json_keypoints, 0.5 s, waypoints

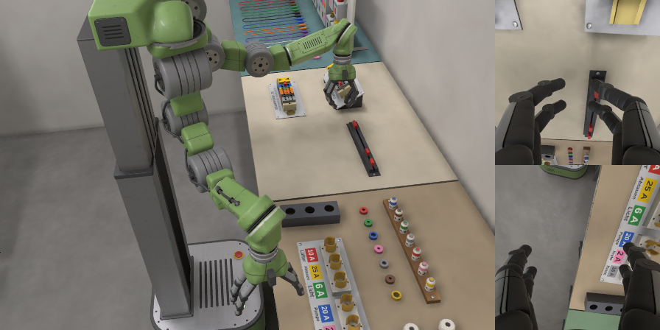R 221 -561 142, 0 0 -100, 98 22 0, 126, tips 18 -74 147, 18 74 147, -18 74 147, -18 -74 147. L 580 235 98, -3 -19 -98, 100 0 -3, 35, tips 18 25 147, 18 -25 146, -18 -25 146, -18 25 147. Base. Camera 190 -1174 1057, 2 76 -65, 99 -8 -7
{"right": {"points": [220.5, -561.3, 262.1, 149.2, -576.8, 142.0, 291.8, -545.2, 142.1], "thumb": [18.4, -73.9, 146.7], "index": [18.4, 73.7, 146.7], "middle": [-18.4, 73.7, 146.7], "ring": [-18.4, -73.7, 146.7]}, "left": {"points": [583.1, 257.2, 216.1, 607.2, 234.6, 97.6, 552.6, 234.7, 99.0], "thumb": [18.1, 25.2, 146.7], "index": [18.4, -25.4, 146.3], "middle": [-18.4, -25.0, 146.3], "ring": [-18.4, 25.1, 146.7]}, "base": [0.0, 0.0, 0.000]}

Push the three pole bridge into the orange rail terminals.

{"right": {"points": [220.5, -561.9, 261.7, 149.2, -577.2, 141.6, 291.9, -545.6, 141.8], "index": [18.4, 73.6, 146.7], "middle": [-18.4, 73.6, 146.7], "ring": [-18.4, -73.6, 146.7]}, "left": {"points": [627.6, 195.6, 185.0, 654.9, 171.8, 67.3, 599.7, 171.9, 67.5], "thumb": [18.1, 25.4, 146.8], "index": [18.4, -25.6, 146.2], "middle": [-18.4, -24.9, 146.2], "ring": [-18.4, 24.8, 146.7]}}
